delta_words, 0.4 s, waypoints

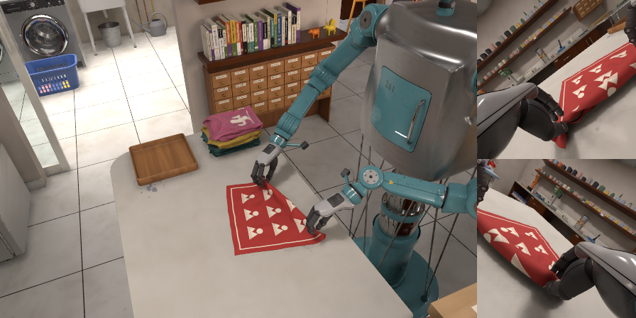R 29 866 981, -16 95 -27, -74 -29 -60, 13, tips 15 33 124, 21 61 125, 4 61 125. L 172 866 762, -32 95 -4, 85 30 44, 13, tips 15 -33 124, 21 -61 125, 4 -61 125. Base. Camera 899, -4 61 79, 100 7 0

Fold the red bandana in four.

R right 2 away 2 tipaway 1 tipright 2 open 13t500492500i500508501m500508500 L right 4 up 1 away 1 tipaway 1 tipright 2 open 10t500506500i499494500m500494500
